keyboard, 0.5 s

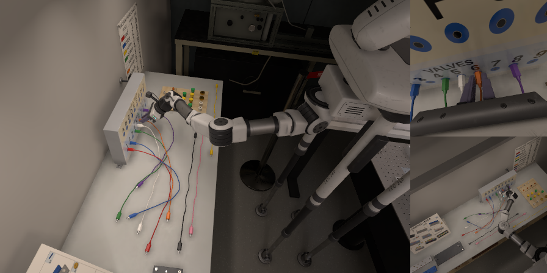R -245 891 907, -71 70 5, 8 1 100, 15. Base. Camera 1760, 6 74 67, 100 -9 0

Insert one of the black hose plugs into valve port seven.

> d13 r14 s1 e1 z15
